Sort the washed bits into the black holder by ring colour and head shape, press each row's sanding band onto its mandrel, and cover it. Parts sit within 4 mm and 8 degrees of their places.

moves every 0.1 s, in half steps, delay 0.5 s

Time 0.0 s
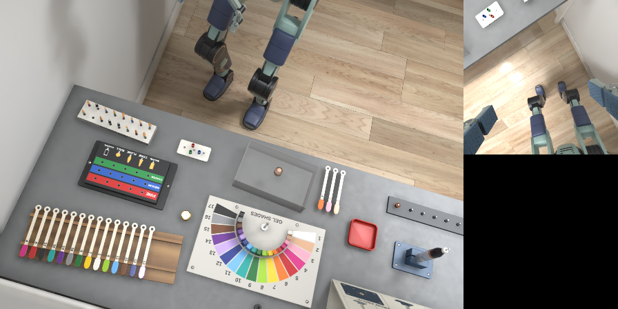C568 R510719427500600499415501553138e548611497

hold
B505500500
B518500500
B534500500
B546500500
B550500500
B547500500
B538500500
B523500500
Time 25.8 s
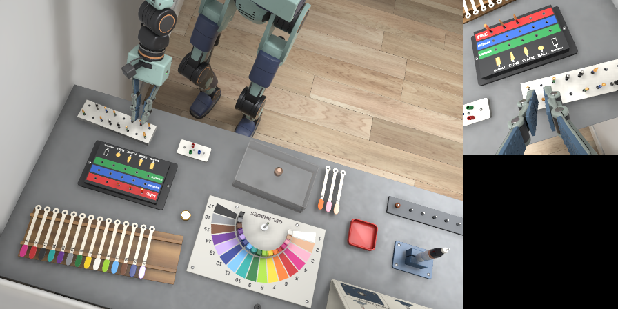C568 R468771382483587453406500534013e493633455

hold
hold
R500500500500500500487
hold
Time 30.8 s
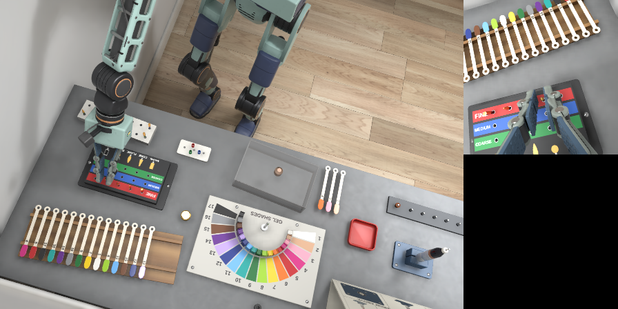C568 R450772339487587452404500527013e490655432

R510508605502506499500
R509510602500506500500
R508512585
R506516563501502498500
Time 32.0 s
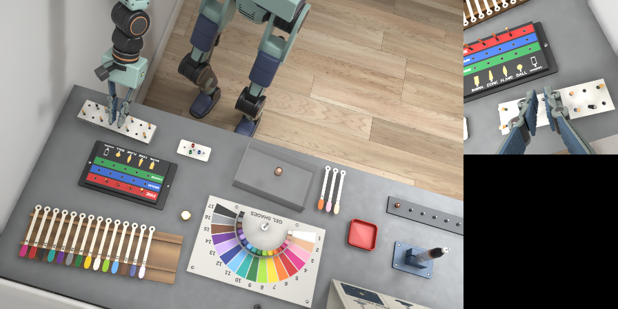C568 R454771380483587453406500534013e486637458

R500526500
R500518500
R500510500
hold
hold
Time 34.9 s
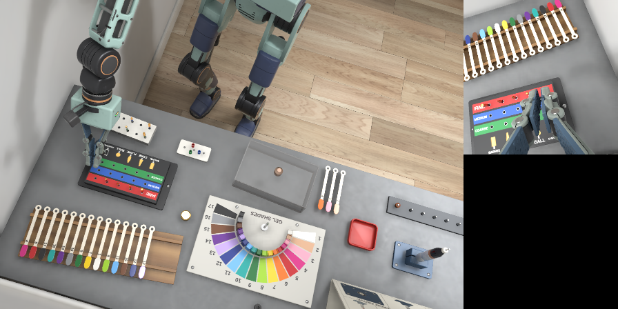C568 R444763345487587453404501528005e488649439

hold
R502510499
R502518499
R502520499
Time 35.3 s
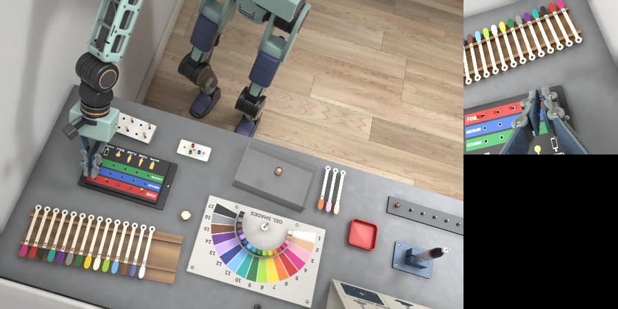C568 R442768341486587452404500527005e487654436

R500516500
R500514500
R500514500
R500516500
R500514500500500500510
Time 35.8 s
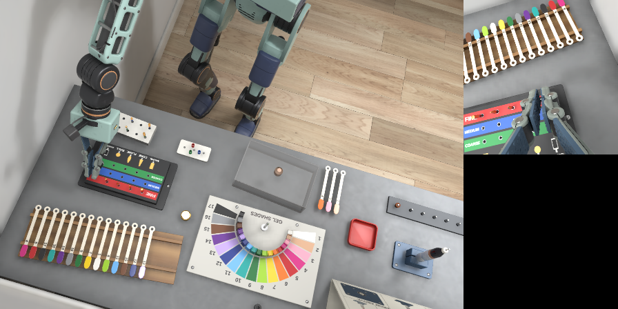C568 R442769341486587452404500527005e487655435

R500508500500500500507
hold
hold
R500498500
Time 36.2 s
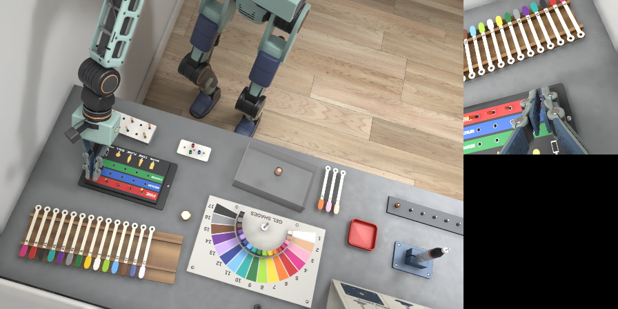C568 R442773341486587452404500527005e486657435

R500484500
R502468499
R506464505
R510468514
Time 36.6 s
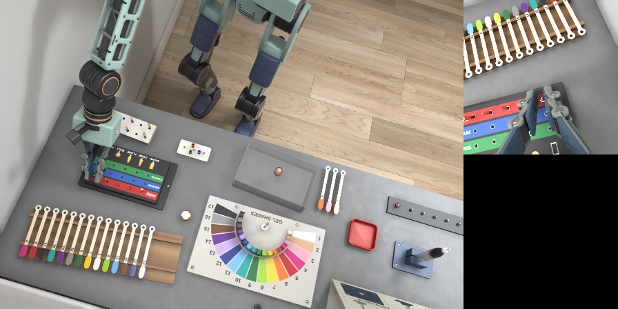C568 R442775341486587452404499527013e486658434

R527476534
R545484554499502498500
R558492571499504498500
R562500578500506500500
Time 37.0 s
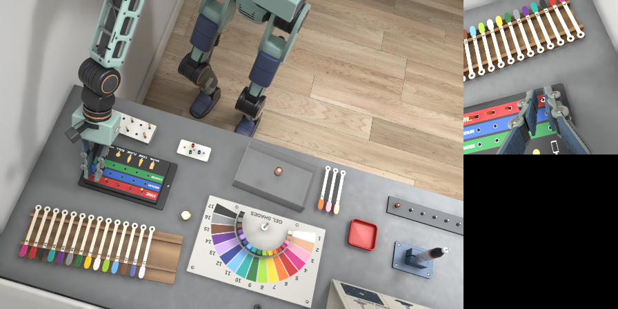C568 R443771341486587452404499527013e486656435

R567504579502506499500
R564506577502504499500
R562506576502504499500
R559508573501504498500
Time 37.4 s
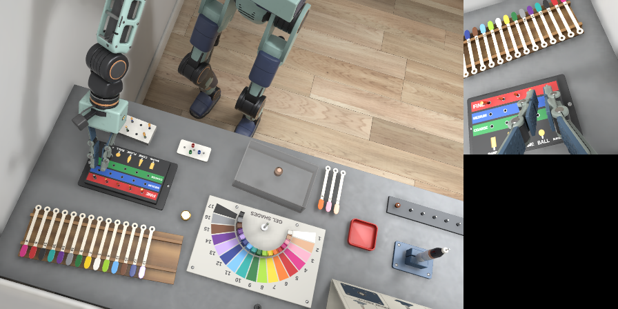C568 R447766346486587452404500527013e489647440

R550512558
R538516545502502499500
R522516527
R510516512
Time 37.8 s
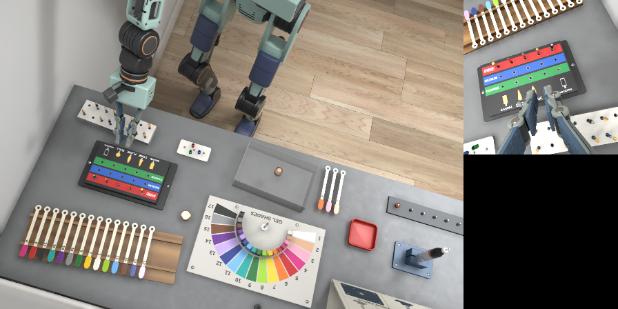C568 R462766365484586452405499532013e495636447

hold
R500504500
hold
hold
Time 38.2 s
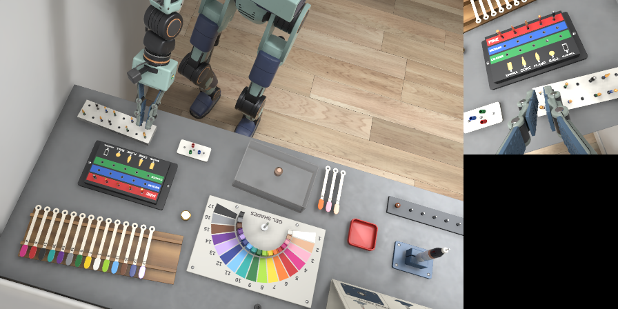C568 R473769378483587453406500534013e498631451

R502512499
R502524499
R500530500e476524495
R500528500e474524495
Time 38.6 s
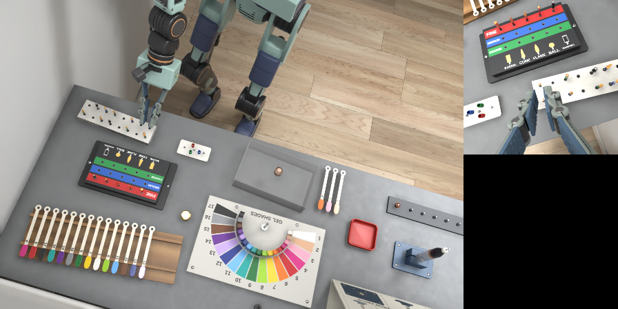C568 R474771380483587454406500534013e498632450

R501522502e483518492
R500516500e491512492
R500510500e495508497
Re498502501
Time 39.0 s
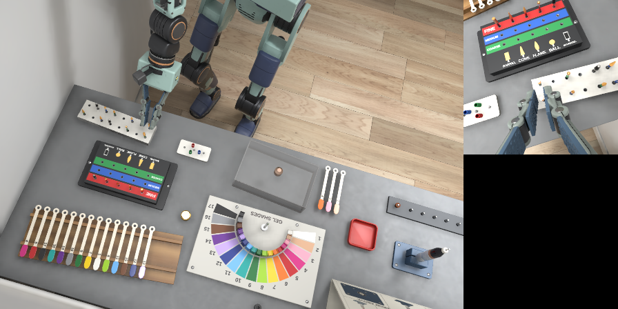C568 R474774380483587454406499534013e497633449

hold
R500498500498500501487
R500500500
hold
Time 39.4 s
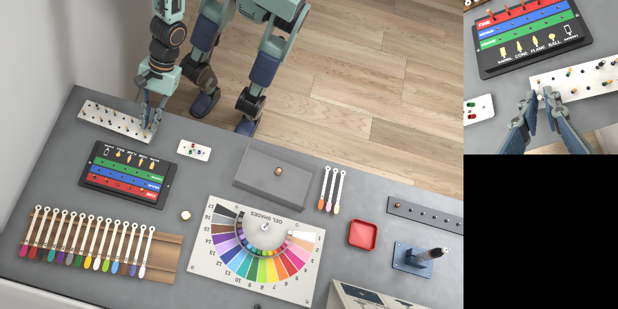C568 R475779380483587454406500534013e493637448

hold
hold
hold
R500498500
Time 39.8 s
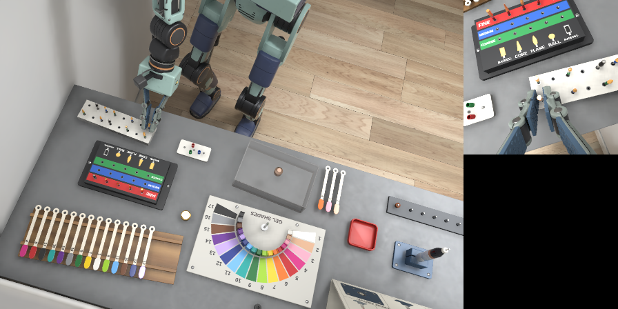C568 R474779380482586453406500534007e492638448

R500482500
R500462500
R501448498
R500444492
R499452473502498499500
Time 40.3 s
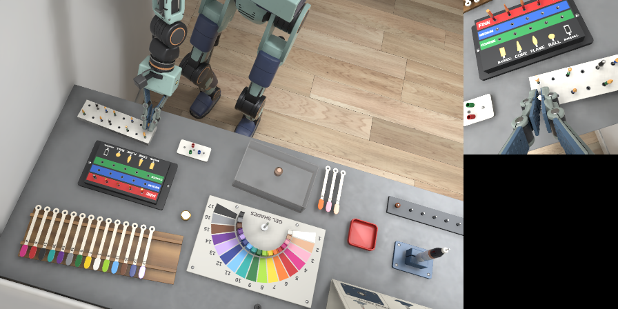C568 R474779380482586453406500534005e492638448

R498462451
R499476425500496500500
R500488408500494500500
R500498400500496500500
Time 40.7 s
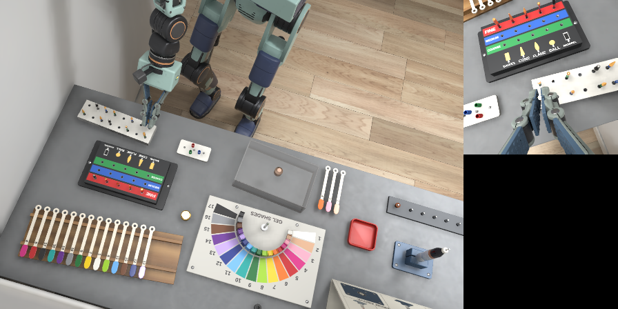C568 R475772380482586453406500534005e496633451

R500502400498496501500
R500506406499494502500
R499512417499494502500
R499520438
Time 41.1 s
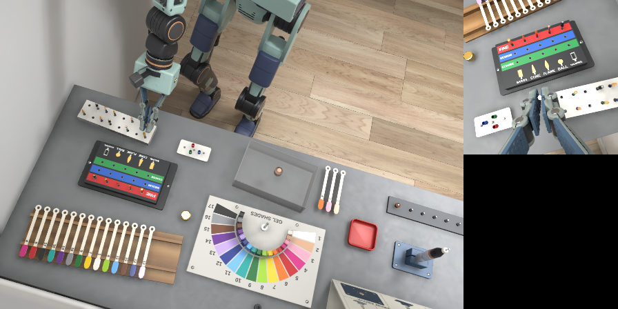C568 R475763370484587453405500532005e503629448

R499526461
R501524481
R498520494
R500510500
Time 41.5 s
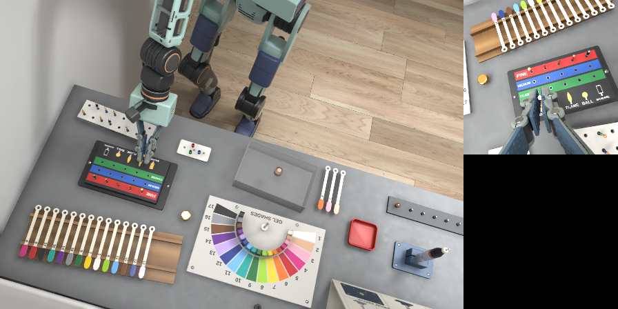C568 R475763348486587453404500528005e508637435

hold
hold
hold
R500512500
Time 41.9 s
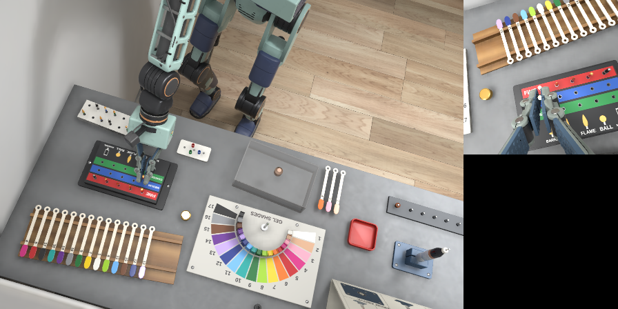C568 R475768338486587452404499527005e508644428

R501522502
R501522502
R500516500
R500516500
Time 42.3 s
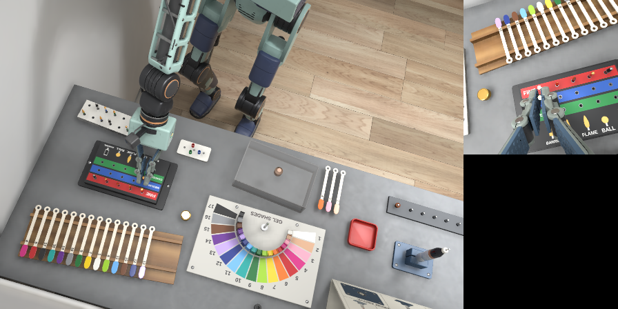C568 R475769338486587452404499527005e508645427

R500516500
R500516500
R500514500500500500510
R500510500500500500507
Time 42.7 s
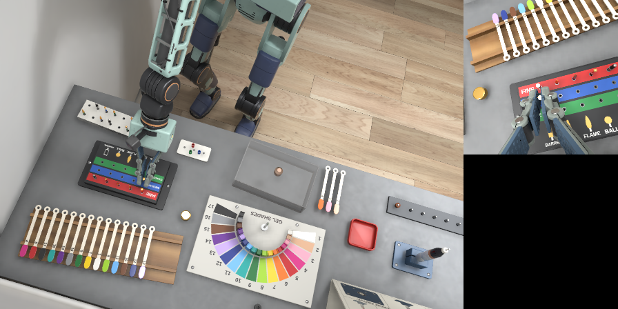C568 R475773338486587452404499527005e507646426

hold
hold
R500496500
R500480500
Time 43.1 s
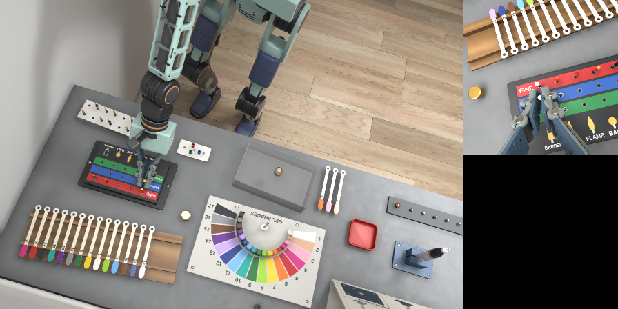C568 R475776338486587452404500527005e505649425

R500464500
R501460502
R495462506
R483470521
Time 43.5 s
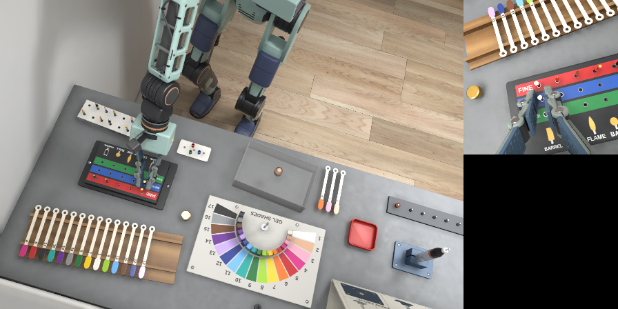C568 R475778338486587452404500527013e505650425

R470478542499502498500
R457488560499506498500
R446496574500508500500
R442502581502510499500
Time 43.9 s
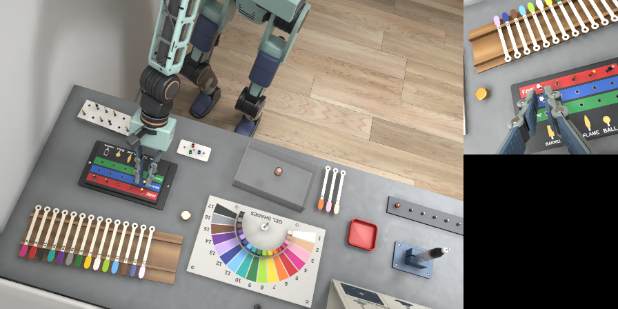C568 R475770339486586452404500527013e507646427

R440504582502510499500
R442504579500508500500
R442504579500508500500
R444506579500508500500
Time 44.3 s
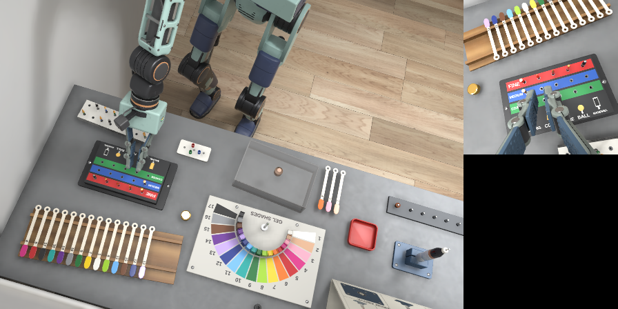C568 R467766349485586452405500530013e503640434

R448508573500508500500
R457512560499506498500
R467514545502504499500
R481516526
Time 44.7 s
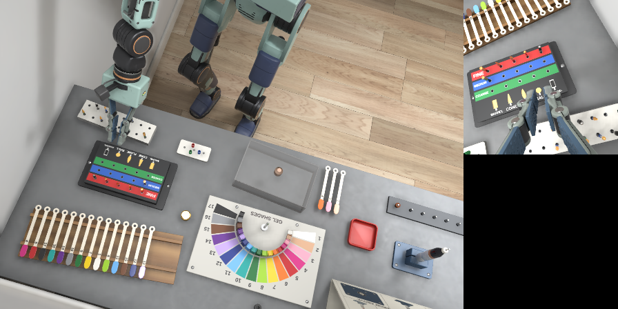C568 R454767367481586453407500537013e494638446

R493514510
R497510503
hold
hold
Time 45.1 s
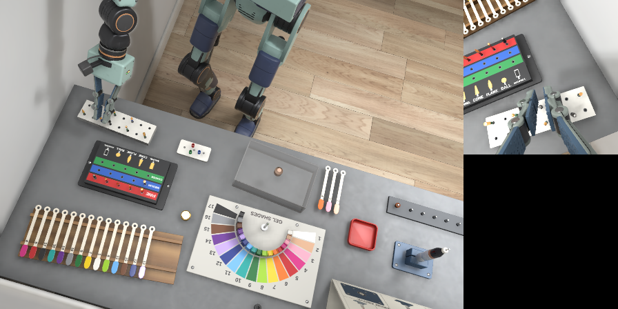C568 R443769382479587454409500541013e486638458

hold
R498510501
R498522501
R498530501
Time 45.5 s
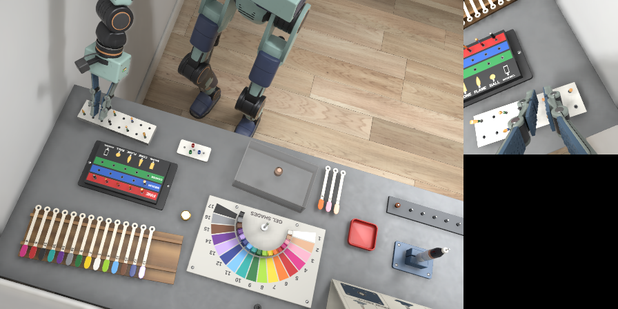C568 R441771384479587455409500542013e483639460

R500528500
R500522500
R500514500
R500508500
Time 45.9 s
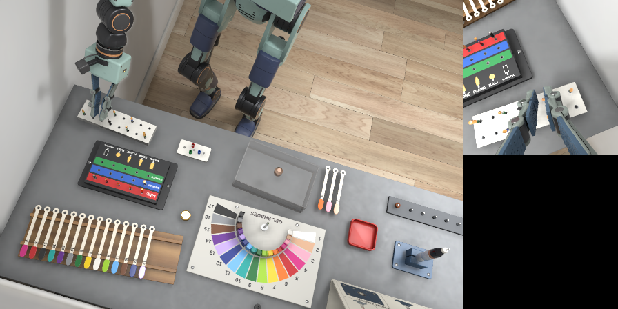C568 R441773384479587455409500542013e483640459

hold
hold
R500498500498500501487
hold
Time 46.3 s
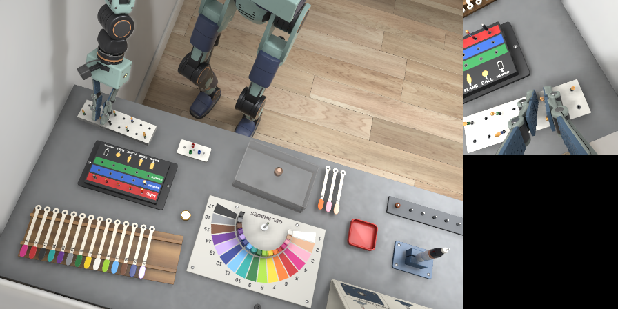C568 R441778384479587455409500542013e480644458

hold
hold
hold
hold
R500496500
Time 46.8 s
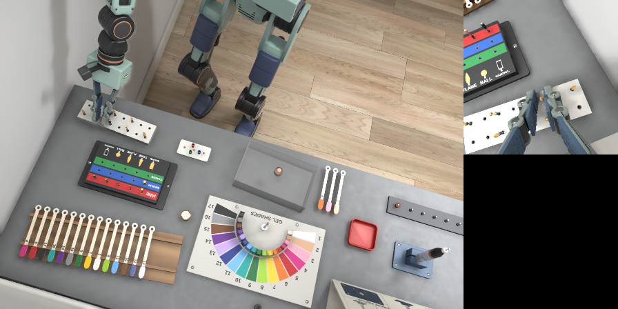C568 R441779384479587455409499542013e479645458

R500478500
R500458500
R503446495
R508446485
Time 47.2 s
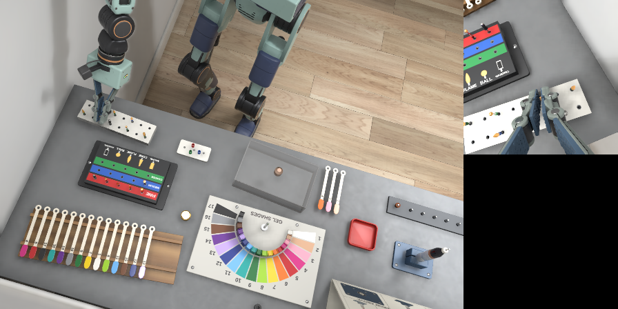C568 R441779384479586454409500542005e479645458

R520456463502498499500
R535466440502494499500
R546482422500492500500
R553492410500490500500
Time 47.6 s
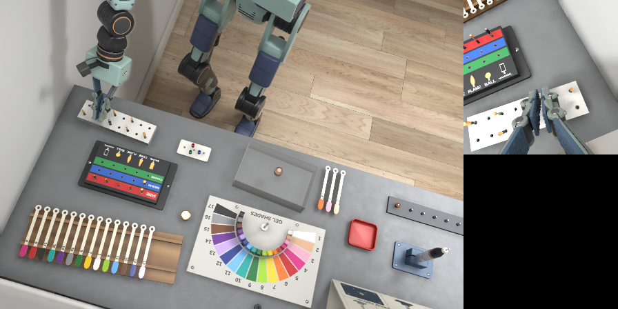C568 R441774384479586454409500542005e481641460

R556500405500488500500
R556502405498490501500
R553506412498490501500
R549510419500488500500
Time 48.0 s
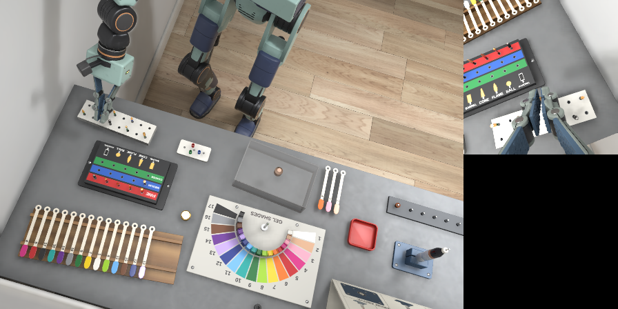C568 R446764376480587455408500540005e489635456

R537518435
R525524455498498501500
R512526478
R505522494
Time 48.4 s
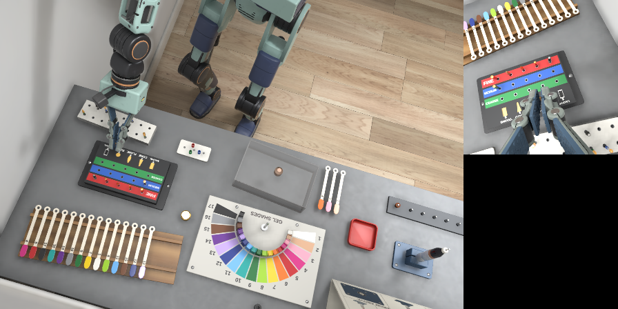C568 R457763358484587453406500533005e497638442

R500512500
hold
hold
R500510500
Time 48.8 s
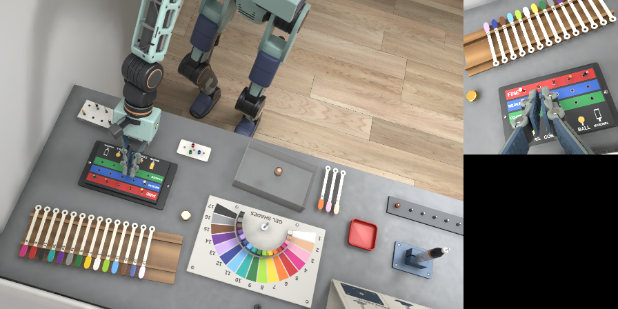C568 R467767341486587452404500527005e502644432

R500520500
R500520500
R500514500
R500514500
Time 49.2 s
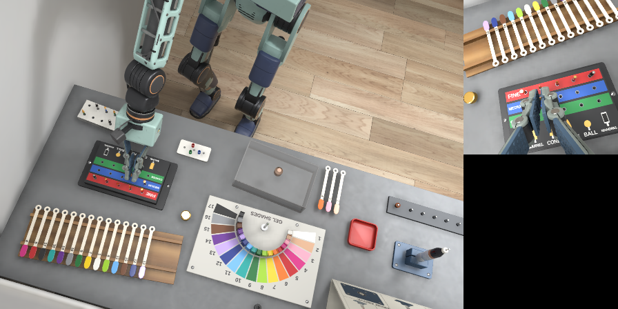C568 R467770340486586452404500527005e501646430

R500516500
R500516500
R500514500500500500510
R500508500500498500507
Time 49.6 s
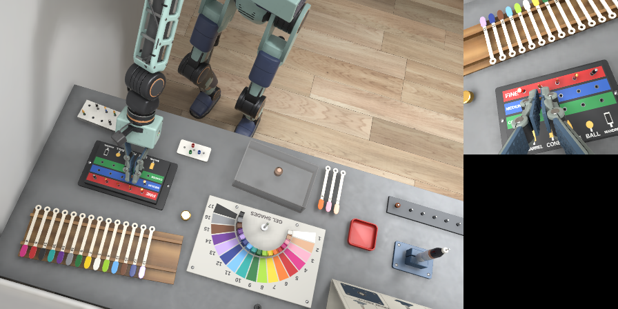C568 R467773341486587452404500527005e500648429

hold
R500500500500500500500
R500498500
R500480500
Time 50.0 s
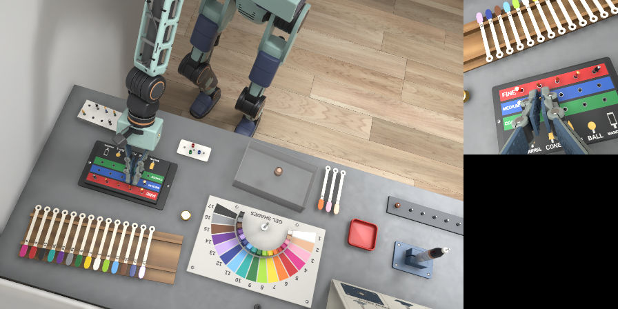C568 R467777341486587452404500527005e499650428

R499460502
R499454504
R498460513
R495470539500502500500
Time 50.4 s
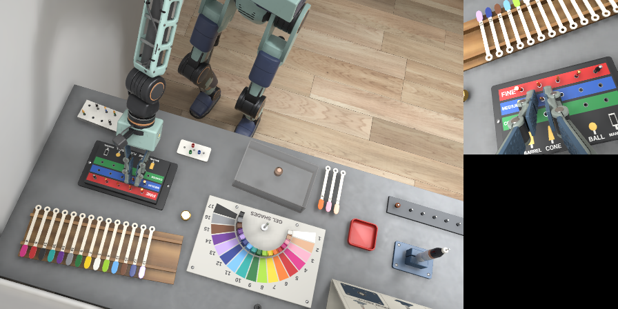C568 R467777340487587452404500527013e498651428

R493480571500504500500
R490492595500504500500
R489502605502506499500
R488506608501506498500
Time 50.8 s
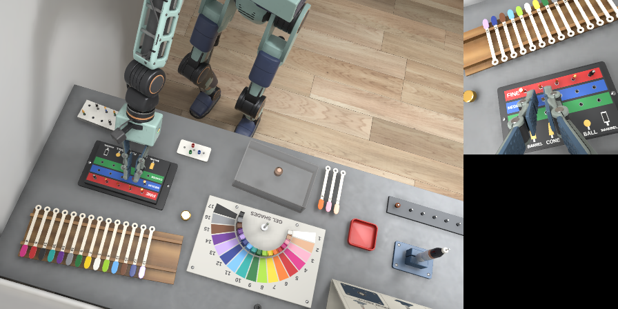C568 R467770341487586452404500527013e500646431

R490508603499506498500
R489512593
R493514575502502499500
R495516547502502499500
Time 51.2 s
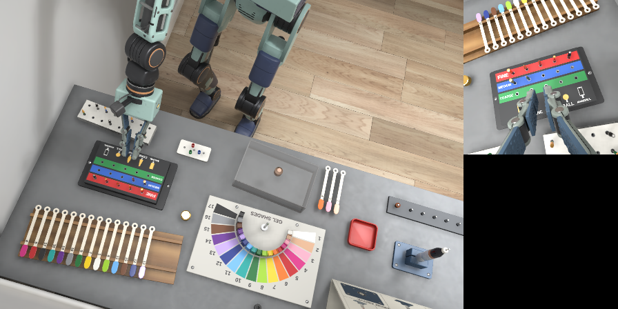C568 R465766358485586452404500530013e498638440

R498516523
R500510508
hold
hold
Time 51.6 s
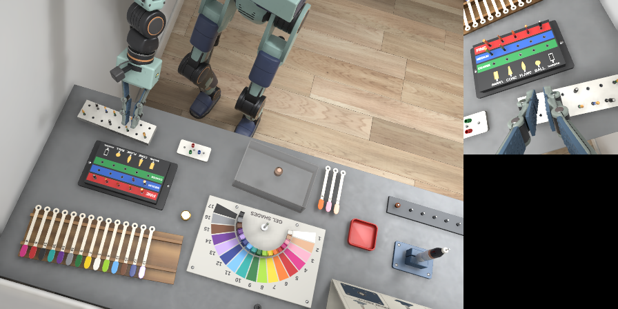C568 R463768379483586452406500533013e492634455

hold
R498512501
R498526501
R500532500
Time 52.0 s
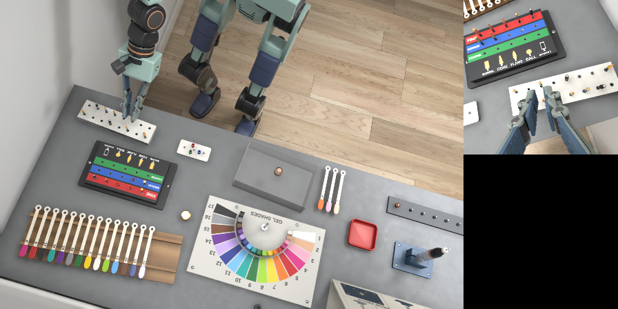C568 R462771384483587453406500534013e489634459

R500530500
R500524500
R500516500
R502508499
hold
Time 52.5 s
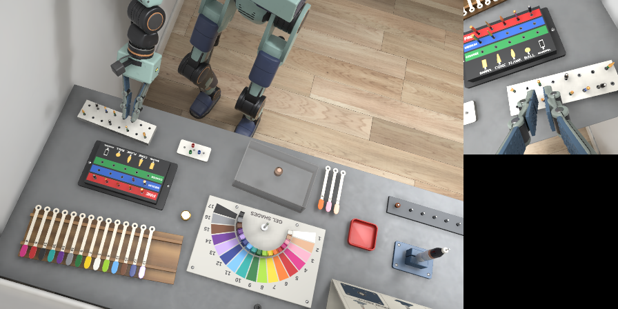C568 R462773384483587453406500534013e488636458

R500500500
R498500501500500500487
hold
hold
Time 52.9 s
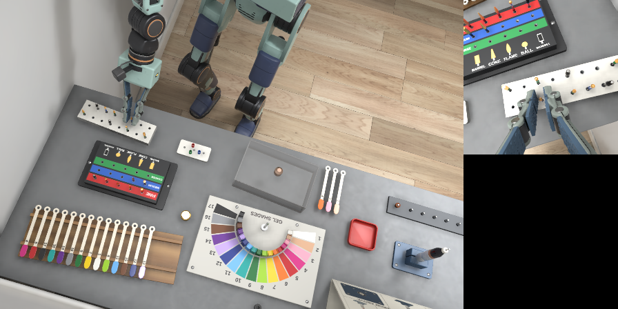C568 R462779384483587453406500534013e485640456

hold
hold
hold
R500496500
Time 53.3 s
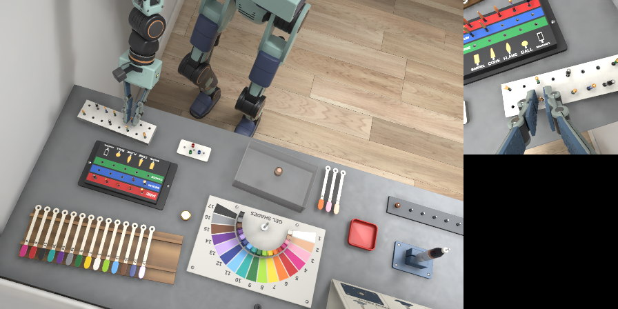C568 R462779384483587453406500534012e485640455

R500480500
R500462500
R501450498
R500446492
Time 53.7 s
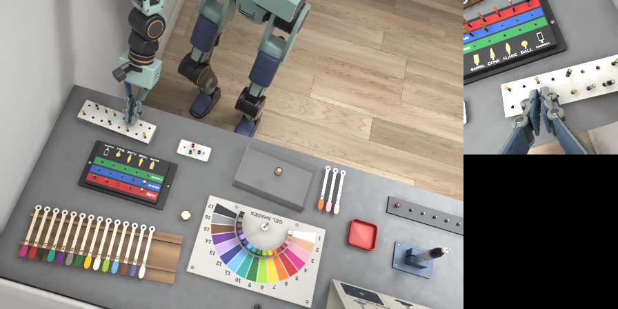C568 R462779384483587453406500534004e485640455

R498452471
R496464449500498500500
R495478424500496500500
R492488407500494500500
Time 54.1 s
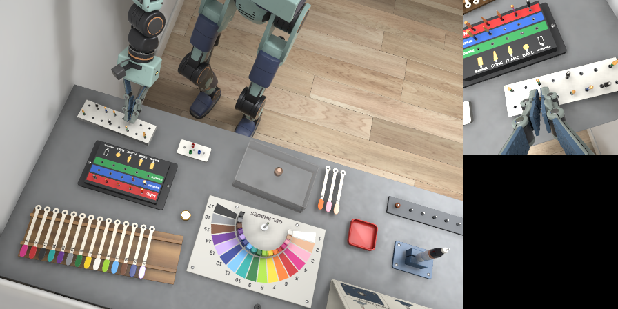C568 R462775384483587453406500534004e487637457

R492496400
R494502402499496502500
R494508408499494502500
R493514417498494501500
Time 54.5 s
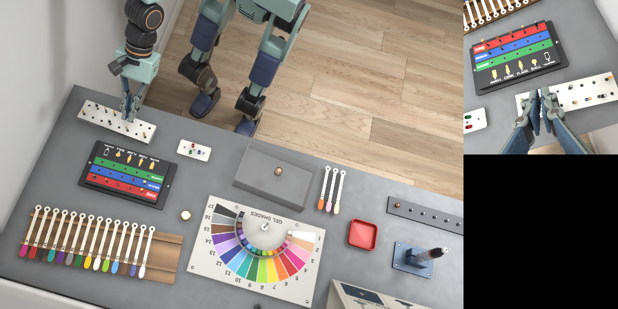C568 R462765378483587453406500533004e493632457

R495520439
R497524461
R499524484
R501520496
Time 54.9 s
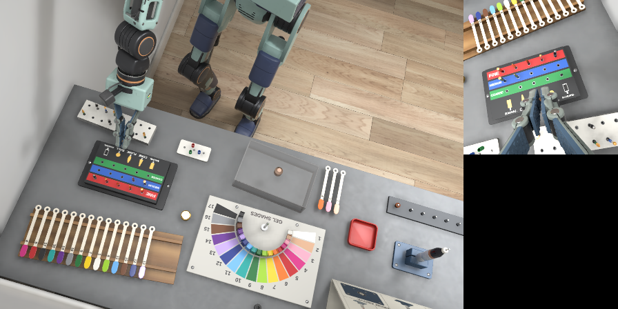C568 R460763357485587453405500530004e496637444

R500510500
hold
hold
R498510501
